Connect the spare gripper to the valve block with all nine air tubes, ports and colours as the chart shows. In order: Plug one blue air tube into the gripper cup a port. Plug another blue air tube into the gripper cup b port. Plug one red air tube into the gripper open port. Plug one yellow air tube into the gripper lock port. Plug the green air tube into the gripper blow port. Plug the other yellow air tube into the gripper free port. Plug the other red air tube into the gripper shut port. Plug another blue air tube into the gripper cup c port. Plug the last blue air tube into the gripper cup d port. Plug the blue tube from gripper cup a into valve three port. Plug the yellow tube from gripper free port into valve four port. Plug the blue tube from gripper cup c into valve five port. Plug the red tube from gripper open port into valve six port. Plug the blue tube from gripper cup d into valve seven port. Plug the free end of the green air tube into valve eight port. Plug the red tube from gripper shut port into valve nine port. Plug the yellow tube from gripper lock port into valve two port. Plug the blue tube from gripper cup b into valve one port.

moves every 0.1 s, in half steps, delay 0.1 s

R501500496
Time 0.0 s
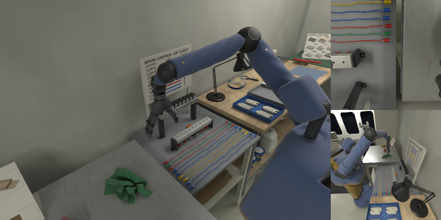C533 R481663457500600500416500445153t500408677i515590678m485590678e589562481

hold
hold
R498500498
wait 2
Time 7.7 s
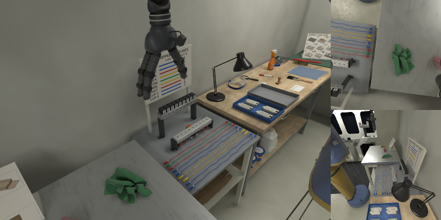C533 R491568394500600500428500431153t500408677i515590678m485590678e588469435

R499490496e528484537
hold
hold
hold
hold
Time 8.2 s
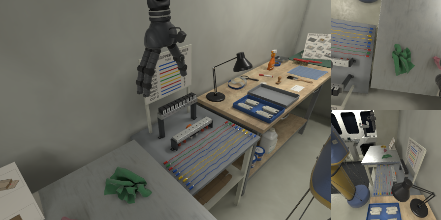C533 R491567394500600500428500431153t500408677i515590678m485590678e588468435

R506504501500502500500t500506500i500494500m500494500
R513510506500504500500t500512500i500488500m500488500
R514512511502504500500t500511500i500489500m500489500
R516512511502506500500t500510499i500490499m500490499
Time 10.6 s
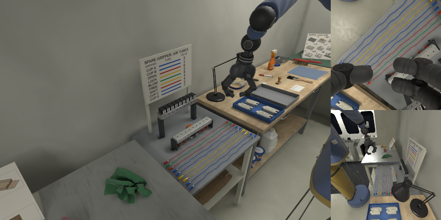C533 R580626463491599510402489517023t500473659i515518660m485518660e662502513

R581570560503526505500t500506500e643574542
R578574556501526504500t500506500e646582537
R576580553501528504500t500501499i500499500m500499500e649594533
R573584551503528505500t500503498i500497499m500497499e646596526
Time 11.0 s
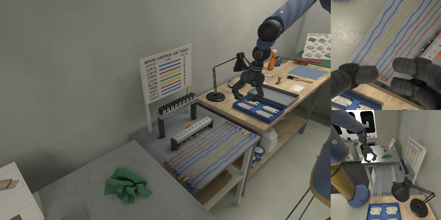C533 R597642476490599512408486537016t500479659i515517660m485517660e682516520

R569590550503526505500t500501500i500499500m500499500e645600520
R565594547501526506500t500502500i500501500m500501500e647598508
R563596545501526506500t500501501
R562598543503526507500
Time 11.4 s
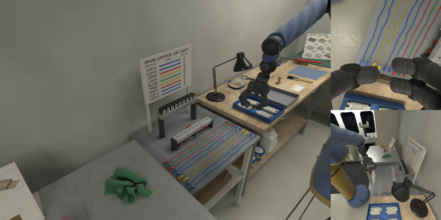C533 R612663488488598515418482554014t500481658i515517660m485517660e701534524

R560598542503526507500e644596486
R560600542501526506500e642590477
R560600542501526506500e643586469
R556600540501526508500e632578465
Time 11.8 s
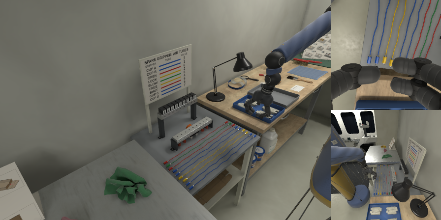C533 R625685498487598517431478570014t500481659i515518660m485518660e718550522

R544596530501518506500
R525588518501512504500
R511570508e561556478
R502550500e556550481
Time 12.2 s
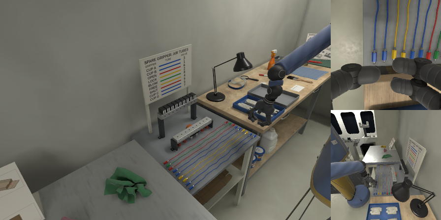C533 R631704503486597519440477576014t500481659i515518660m485518660e726562521

R498524498e554532481
hold
R497498495
hold
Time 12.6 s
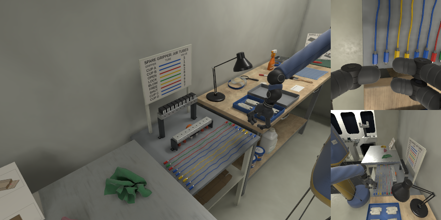C533 R632707503485597519440476576014t500481659i515518660m485518660e727565520

hold
hold
R497502495
R495500493
R495500493
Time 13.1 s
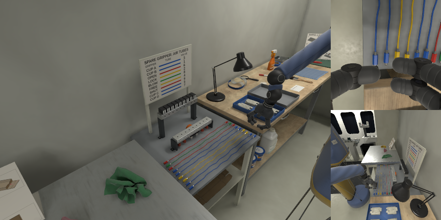C533 R631707503485597519440476576014t500481659i515518660m485518660e727566520

hold
hold
R499502496
R499512496e547520484
R500524498e550532480
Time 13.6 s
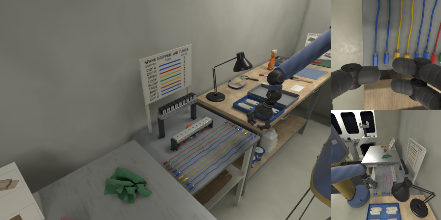C533 R631707502485597519440476576014t500481659i515518660m485518660e727567520

R504542503e548536482
R503554505e535530486
R503560505e535534486
R504558503e544542481
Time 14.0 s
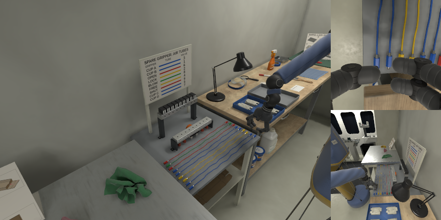C533 R631717504486597519440476576014t500481659i515518660m485518660e726574520

R504548501e540538480
R504532501
R500516498
hold
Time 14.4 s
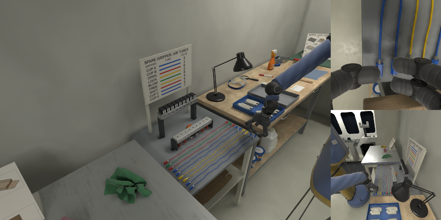C533 R632726505485597519440476576014t500481659i515518660m485518660e727580519

hold
hold
hold
hold
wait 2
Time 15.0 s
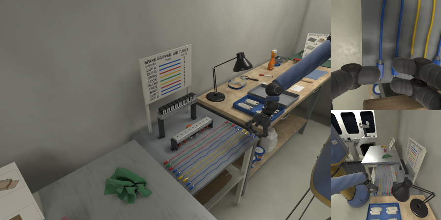C533 R632726505485597519440476576014t500481659i515518660m485518660e728580519

R500520498
R502536498
R502536498
R502526498e527516486
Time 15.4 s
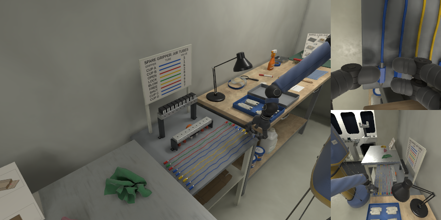C533 R633732505485597519440476576014t500481659i515518660m485518660e726582519

R501518496e531516485
R501514492496500497500e533514487
R504508488493500495500
R506504487489500492500
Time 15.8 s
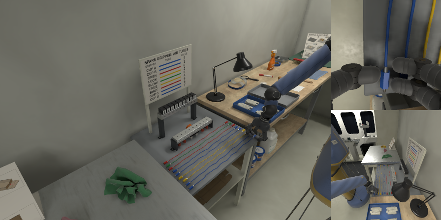C533 R634735504488598515439480577013t500482658i515518660m485518660e726586519

R506502489489500490500
R504502490491500490500
R501500492495500495500t500498500
Rt500498500
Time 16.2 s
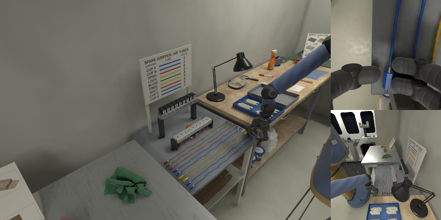C533 R635735503492599510438487578014t500481658i515518660m485518660e724585520

Rt500499500
R499500496
Rt500501500
Rt500505500i500495500m500495500
hold
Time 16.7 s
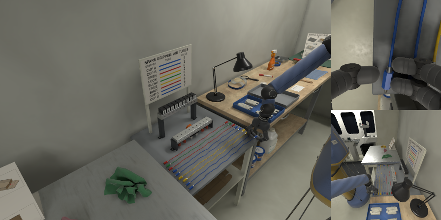C533 R635735503492599510438488578015t500481658i515518660m485518660e723585520

Rt500504500i500495500
Rt500504500i500495500m500495500
Ri500495500m500495500
Rt500498500i500495500m500501500
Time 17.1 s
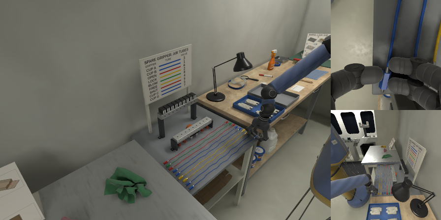C533 R635735503492599510438488578004t500486659i515512660m485513660e723585520

R499502496i500494500
Ri500494499
Ri500494499
Rt500502500i500499499m500498500
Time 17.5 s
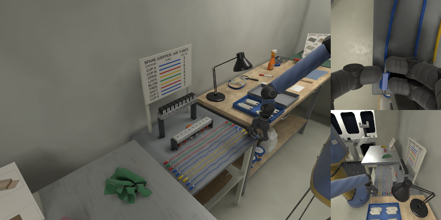C533 R635735503492599510438488578005t500483659i515507661m485514660e723585520

Rt500504498i500498498m500497499
hold
R499498496
R499488496t500504499
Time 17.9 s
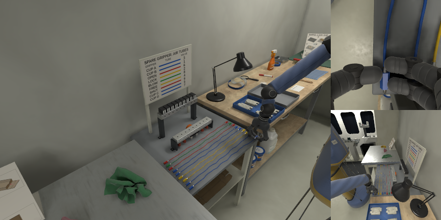C533 R635735503492599510438488578004t500484658i515507660m485513660e723585520

R499476496
R495462495t500504499m500497499
R493452495t500504498i500496498m500496498
R493450493t500505498
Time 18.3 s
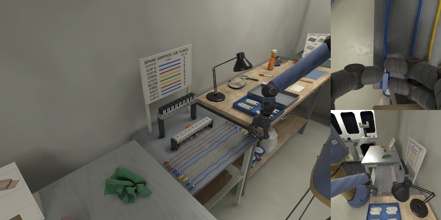C533 R635729503492599510438487578003t500485658i515507660m485513660e726582519

R493458493m500495498e530478491
R495476493t500506497i500495497
Ri500494497
Rm500494497
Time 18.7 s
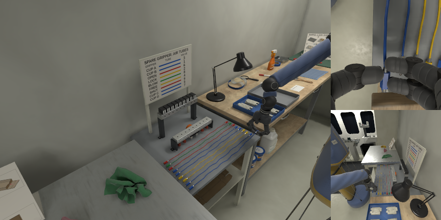C533 R634721502492599510438487578002t500486658i515507661m485513660e726579520

Rt500506497
R494492497499500504500t500508496i500493496m500493497
R484464501500500514500i500492495m500493496
R471434503501498529500t500509495m500492496
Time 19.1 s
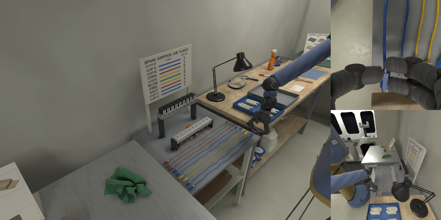C533 R632718502488599510439485578002t500486658i515507661m485513661e731578518

R457412503501498541500i500491495
R442406505502498549500t500509495m500491496
R420416505501498553500t500510494m500491495
R400434503501498555500e574492456
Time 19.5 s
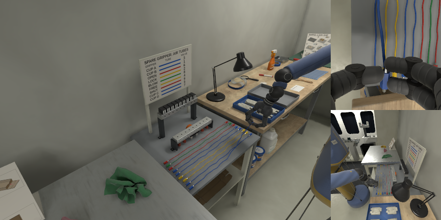C533 R619699503457589510446465576002t500486658i515507661m485512661e751574509

R386450503501498555500t500511494i500490494m500490495
R380462502501500553500
R379472498500506551500t500512493i500489493m500489494
R377480496498512550500
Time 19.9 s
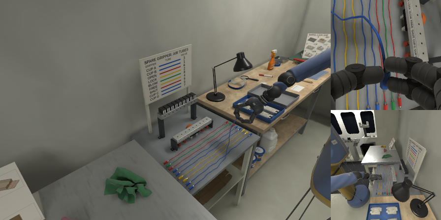C533 R593689504428568511463448577001t500486659i515507661m485512661e749578510

R375490495492520547500e446556521
R374500491488526545500t500513492i500488493m500488494e423570526
R370510488483530542500
R372518487479534539500
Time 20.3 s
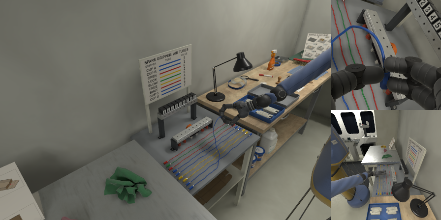C533 R566687503413545520494449586001t500486659i515506661m485512661e728593517

R375522485477534539500e398612503
R379524484475532540500e396616491
R381522484475530542500e398618479
R383524482475526542500e400618467
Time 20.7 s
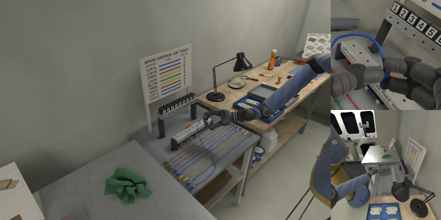C533 R539690502409525534526470592001t500486659i515506661m485512661e702618516

R384526480477522541500e400616457
R386526481477520541500e401610447
R398530479482516534500e414592447
R413532473488510522500e429572454
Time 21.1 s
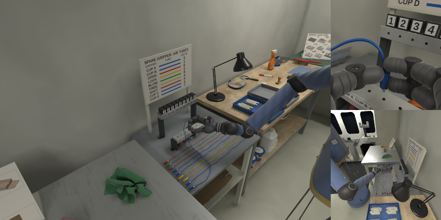C533 R515695499410507543542495590001t500486659i515506661m485512661e677641506

R428534472494506511500e445552462
R440536472e458536471
R453530476500500502500e471522479
R467524480e484514487
